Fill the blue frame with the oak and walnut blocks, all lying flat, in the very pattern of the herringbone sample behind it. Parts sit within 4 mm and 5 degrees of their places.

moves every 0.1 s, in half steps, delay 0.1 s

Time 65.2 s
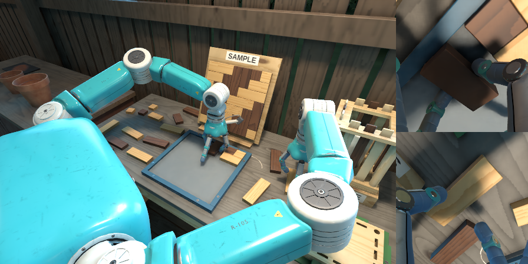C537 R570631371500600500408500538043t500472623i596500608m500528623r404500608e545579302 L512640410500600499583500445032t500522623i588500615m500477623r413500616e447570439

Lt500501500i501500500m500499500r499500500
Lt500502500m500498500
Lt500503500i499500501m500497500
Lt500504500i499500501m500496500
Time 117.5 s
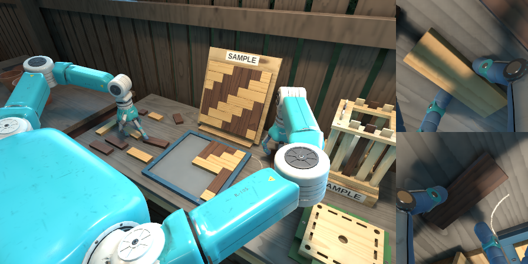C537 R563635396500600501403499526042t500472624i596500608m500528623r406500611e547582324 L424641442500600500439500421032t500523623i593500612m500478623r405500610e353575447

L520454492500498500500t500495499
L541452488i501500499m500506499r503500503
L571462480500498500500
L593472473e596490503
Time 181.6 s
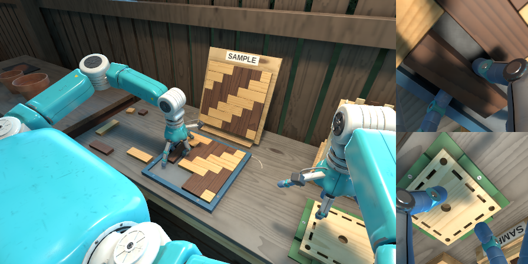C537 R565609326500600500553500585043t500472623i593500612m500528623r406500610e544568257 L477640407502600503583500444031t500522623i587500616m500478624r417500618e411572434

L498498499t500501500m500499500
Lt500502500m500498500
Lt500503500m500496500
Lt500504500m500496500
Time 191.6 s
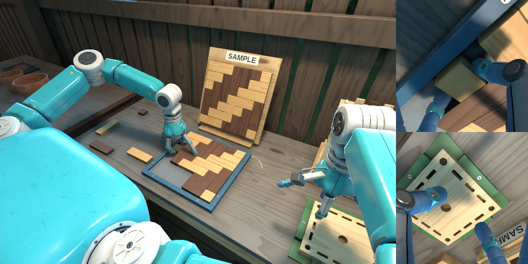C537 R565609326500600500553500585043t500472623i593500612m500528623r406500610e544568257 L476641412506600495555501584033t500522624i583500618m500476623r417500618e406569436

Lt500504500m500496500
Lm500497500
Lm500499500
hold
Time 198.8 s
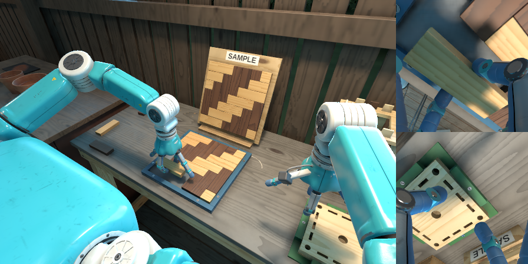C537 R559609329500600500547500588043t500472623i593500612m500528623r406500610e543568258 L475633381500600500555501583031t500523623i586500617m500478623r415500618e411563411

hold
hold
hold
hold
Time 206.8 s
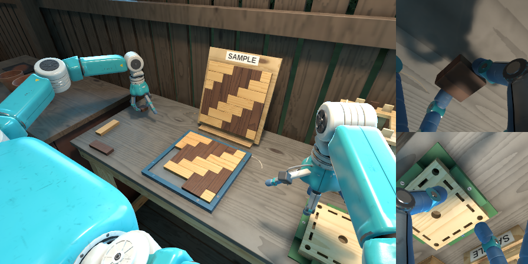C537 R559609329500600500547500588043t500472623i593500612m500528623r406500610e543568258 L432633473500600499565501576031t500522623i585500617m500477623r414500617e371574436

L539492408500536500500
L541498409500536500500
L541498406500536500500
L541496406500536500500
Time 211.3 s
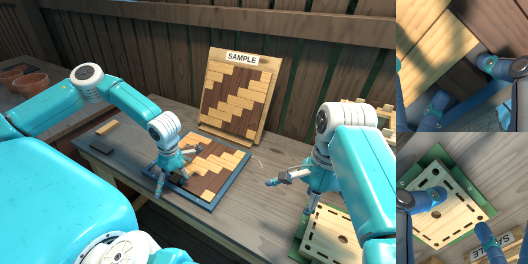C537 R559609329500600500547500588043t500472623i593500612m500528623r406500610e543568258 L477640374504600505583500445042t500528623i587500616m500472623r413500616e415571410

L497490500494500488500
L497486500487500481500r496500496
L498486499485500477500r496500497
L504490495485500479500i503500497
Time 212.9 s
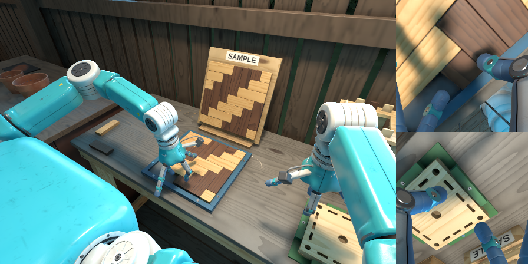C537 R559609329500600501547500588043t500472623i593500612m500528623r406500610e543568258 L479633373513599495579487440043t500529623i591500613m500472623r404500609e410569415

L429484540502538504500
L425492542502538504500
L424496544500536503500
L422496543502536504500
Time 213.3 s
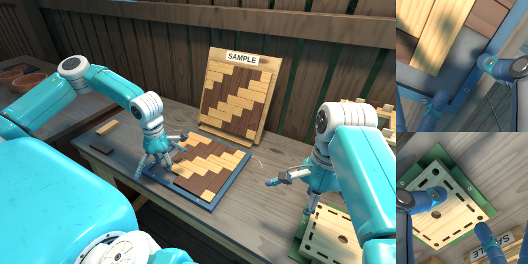C537 R559609329500600500547500588043t500472623i593500612m500528623r406500610e543568258 L466631381510599494561489422043t500529623i591500613m500472623r404500609e400569423

L424496541502536504500
L424498541502536504500
L424498544503538502500
L424498544503538502500e419500523
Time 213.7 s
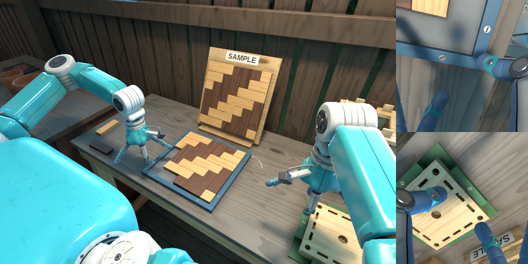C537 R559609329500600500547500588043t500472623i593500612m500528623r406500610e543568258 L449631391506600493538491408043t500529623i591500613m500472623r404500609e384570431

L424498541502536504500
L424498541503536502500
L424498544503536502500
L424496544503538502500
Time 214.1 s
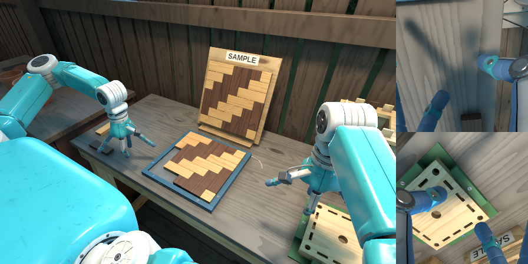C537 R559609329500600500547500588043t500472623i593500612m500528623r406500610e543568258 L432631400503600494510494401043t500529623i591500613m500472623r404500609e366571435

L424496541503538502500
L424500541503536502500e410500492
L425502542503536500500
L429508540503538500500
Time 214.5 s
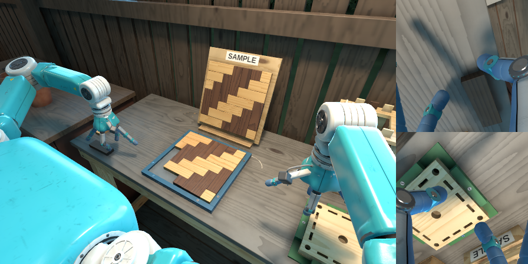C537 R559609329500600500547500588043t500472623i593500612m500528623r406500610e543568258 L415631410501600496483496402043t500529623i591500613m500472623r404500609e346572435

L435514535504538501500
L450516528503536502500
L464512519502534501500
L481506509503522500500
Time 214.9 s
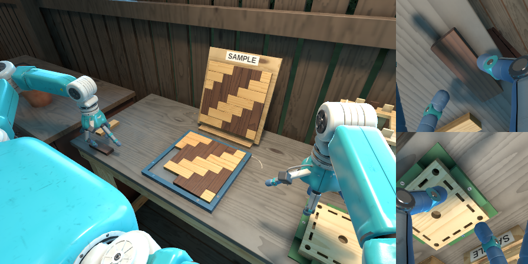C537 R559609329500600500547500588043t500472623i593500612m500528623r406500610e543568258 L401634418500600498456499410043t500529623i591500613m500472623r404500609e330574431

hold
hold
hold
L498516499
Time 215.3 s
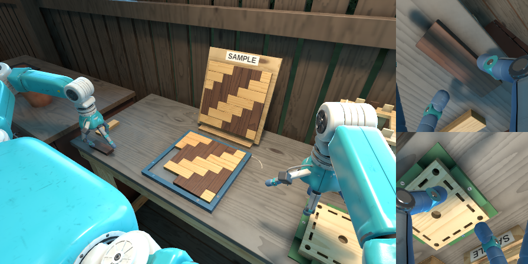C537 R559609329500600500547500588043t500472623i593500612m500528623r406500610e543568258 L399635419500600500447500415043t500529623i591500613m500472623r404500609e327575430

L500534497500498500500t500499500i505500495m500501500
L500532497t500495498i504500496m500506498r502500502
L498522499t500497500i505500495m500502500r500500499
L498510499t500496499i504500497m500505499r501500501
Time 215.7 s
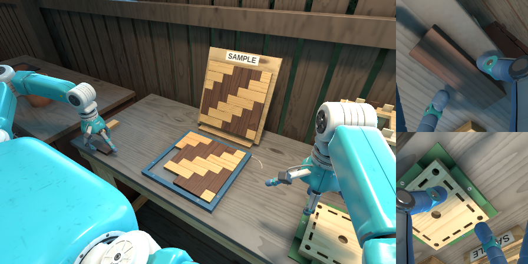C537 R559609329500600500547500588043t500472623i593500612m500528623r406500610e543568258 L399641419500600500448500415041t500527623i591500613m500473623r404500609e328577431

Lt500501501i505500496m500499501r499500499
L501498498t500501500i503500497
Lt500497500i503500498m500503500r498500498
Lt500495500m500505500
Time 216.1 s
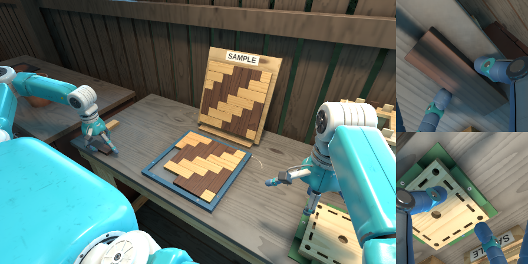C537 R559609329500600500547500588043t500472623i593500612m500528623r406500610e543568258 L399642419500600500448500415037t500526623i594500610m500475623r405500610e328578431

hold
Lt500499500m500502500
Lt500498498i498500502m500506497r500500499
Li495500504r501500501
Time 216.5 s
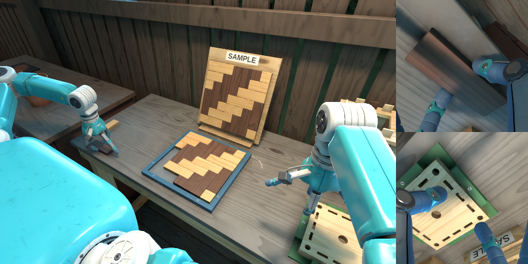C537 R559609329500600500547500588043t500472623i593500612m500528623r406500610e543568258 L399642419500600500448500415033t500523623i596500609m500477624r406500611e328578431

L498494499t500495498m500507497r502500502
L498480499i496500503m500505499
L501464498500496500500i496500503r501500501
L512460497500484500500t500495499i496500503e513478499
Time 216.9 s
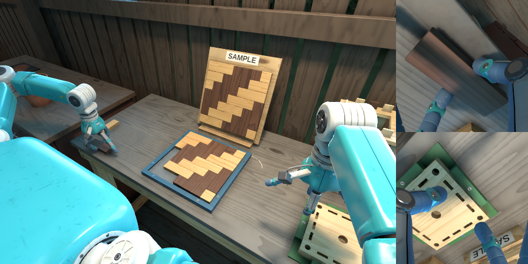C537 R559609329500600500547500588043t500472623i593500612m500528623r406500610e543568258 L399639419500600500449500414032t500523623i591500613m500477623r408500612e328577431

L525466493500470500500m500507498
L540468489500464500500
L551468485500464500500
L559478483500464500500
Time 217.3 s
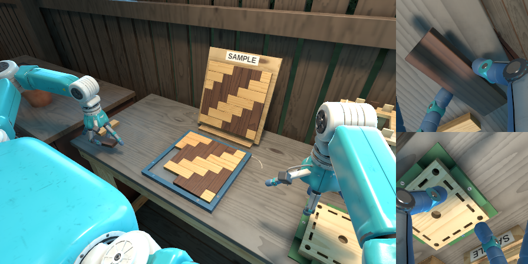C537 R559609329500600500547500588043t500472623i593500612m500528623r406500610e543568258 L406633418500600499468499405031t500523623i588500615m500477624r409500613e333574432

L563490481500464500500
L563496481500464500500
L564498482501464498500
L564498482501464498500e572492503
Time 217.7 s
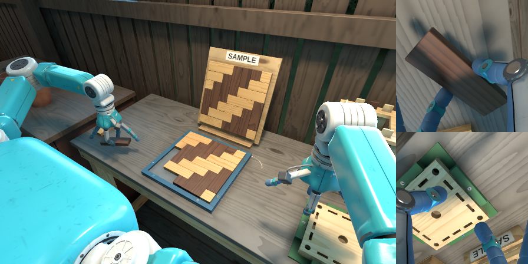C537 R559609329500600500547500588043t500472623i593500612m500528623r406500610e543568258 L420631414500600499495499400031t500523623i587500615m500477624r409500613e349573436

L562498483500464500500
L563496481500464500500
L563498481500464500500
L564496482501464498500
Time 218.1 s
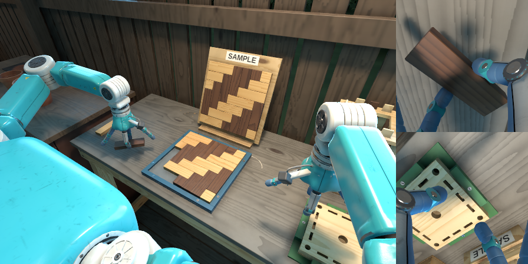C537 R559609329500600500547500588043t500472623i593500612m500528623r406500610e543568258 L434631410499600499523499403031t500523623i587500615m500477624r409500613e365572436

L564496482501464498500
L563496481500464500500
L563498481500464500500
L564500482501464498500
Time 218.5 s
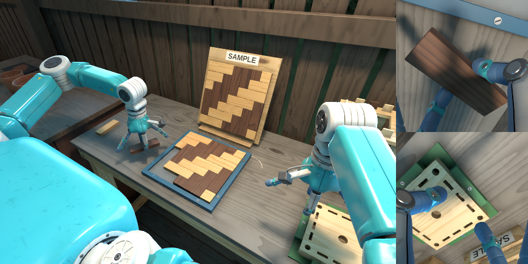C537 R559609329500600500547500588043t500472623i593500612m500528623r406500610e543568258 L448631406499600499549499413031t500523623i587500615m500477624r409500613e379572433

L562502483501464498500
L559506483500464500500e556498474
L556506484500466500500
L545504486501464498500
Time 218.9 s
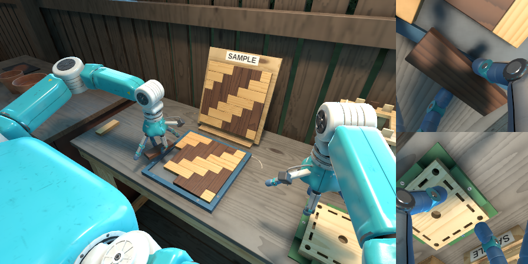C537 R559609329500600500547500588043t500472623i593500612m500528623r406500610e543568258 L462632403499600499571500430031t500523623i587500615m500477624r409500613e393572428

L530502489501466498500
L515500496501480498500
L504498498
hold
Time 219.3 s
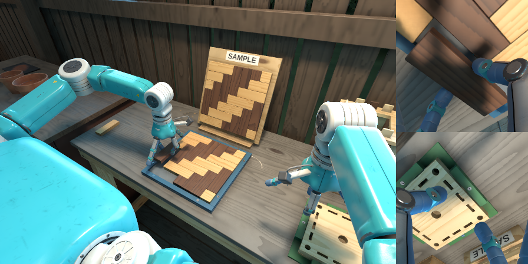C537 R559609329500600500547500588043t500472623i593500612m500528623r406500610e543568258 L468633401500600499583500445031t500523623i587500615m500477624r409500613e399572424

hold
L498510499497500498500
L499522502494500495500
L502518504495500494500
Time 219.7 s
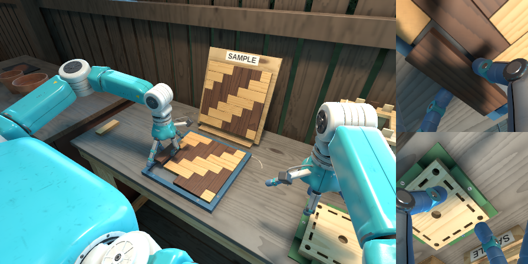C537 R559609329500600500547500588043t500472623i593500612m500528623r406500610e543568258 L468636401502600497583497445031t500523623i587500615m500477624r409500613e399574425

L506506502496500492500
L503502500492500487500
L494502501490500483500t500497499m500505498
L494500501491500489500t500499500m500502499
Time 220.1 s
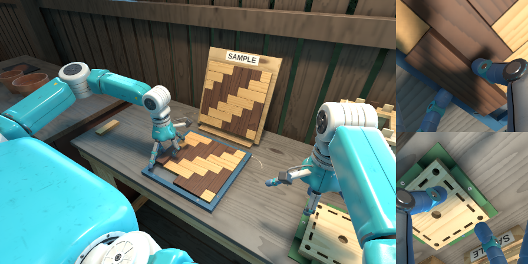C537 R559609329500600500547500588043t500472623i593500612m500528623r406500610e543568258 L469638402509599493583488445031t500522623i587500615m500477624r409500613e396576427

Lt500501500m500499500
Lt500503500m500498500
Lt500504500m500497500
Lt500505500m500496500
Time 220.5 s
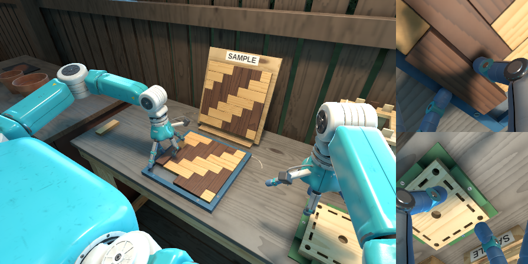C537 R559609329500600500547500588043t500472623i593500612m500528623r406500610e543568258 L468638402512599490582484446036t500525623i587500615m500475624r409500613e393577429

Li504500497r498500498
Li506500495r497500497
Li507500494m500499499r496500497
Li506500495r494500495
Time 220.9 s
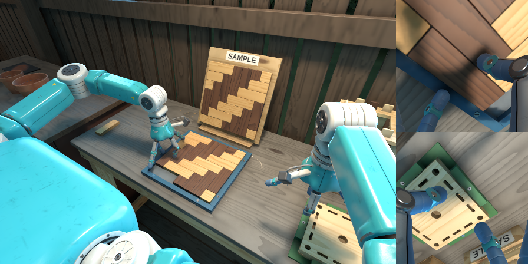C537 R559609329500600500547500588043t500472623i593500612m500528623r406500610e543568258 L468638402512599490582484446043t500529624i591500613m500472624r409500613e393577429

hold
Lr497500497
Lr499500499
hold
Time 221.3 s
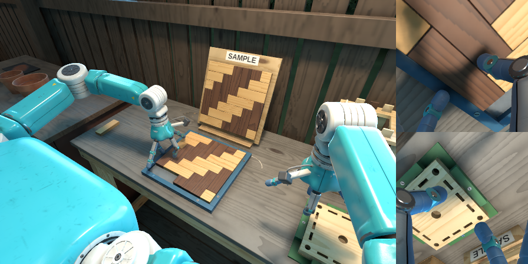C537 R559609329500600500547500588043t500472623i593500612m500528623r406500610e543568258 L468638402512599490582484446043t500529624i595500609m500472623r404500609e393577429

hold
L500486497505500504500
L497474500509500509500
L482468512507498507500
L458470527502498504500
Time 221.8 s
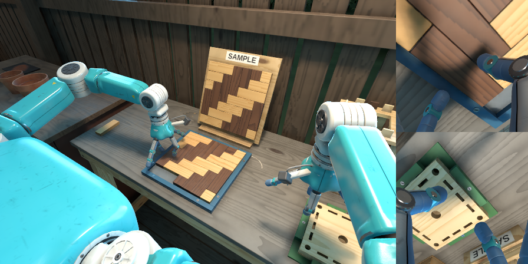C537 R559609329500600500547500588043t500472623i593500612m500528623r406500610e543568258 L468635402509599493583488445043t500529624i596500609m500472623r404500609e395575428

L434478544500498503500
L420488553
L415494557502498501500
L412496557502498504500e410490519
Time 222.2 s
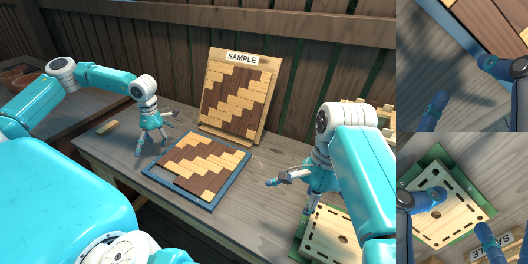C537 R559609329500600500547500588043t500472623i593500612m500528623r406500610e543568258 L455631411507600494584491446043t500529624i596500609m500472623r404500609e382572432

L413496556
L415498557502500504500
L413498558
L413496558500498503500
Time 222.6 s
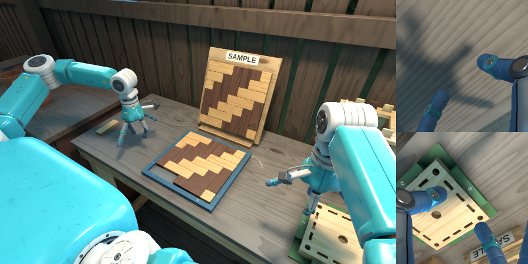C537 R559609329500600500547500588043t500472623i593500612m500528623r406500610e543567258 L436631424505600496584494447043t500529624i596500609m500472623r404500609e362571436

L415496557502498504500
L415498557
L413498558502498501500
L413500558502498501500e426498479
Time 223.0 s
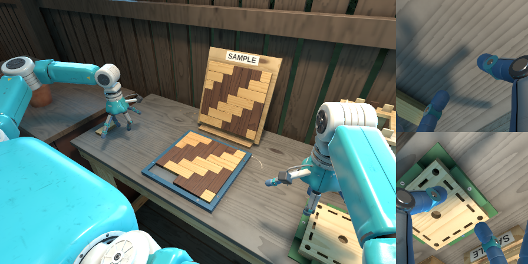C537 R559609329500600500547500588043t500472623i593500612m500528623r406500610e543567258 L415631439503600497585496448043t500529624i596500609m500472623r404500609e339573433

L419506555502498504500
L428514549502498504500
L442518539502498504500
L458514527
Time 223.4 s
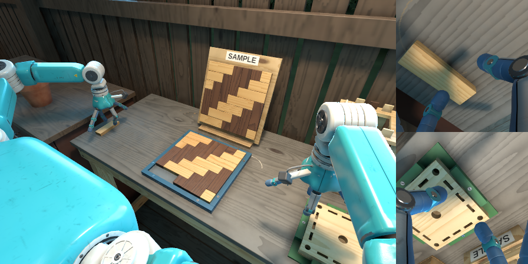C537 R559609329500600500547500588043t500472623i593500612m500528623r406500610e543568258 L399633449501600498586498449043t500529624i596500609m500472623r404500609e329573430

L478506514
hold
hold
hold
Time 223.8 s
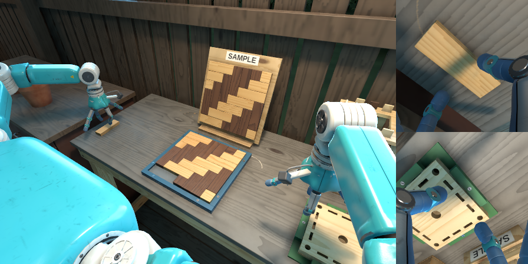C537 R559609329500600500547500588043t500472623i593500612m500528623r406500610e543568258 L393635453500600499586499449043t500529624i596500609m500472623r404500609e326574429

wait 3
L501496498
hold
hold
L500498497
L498502499
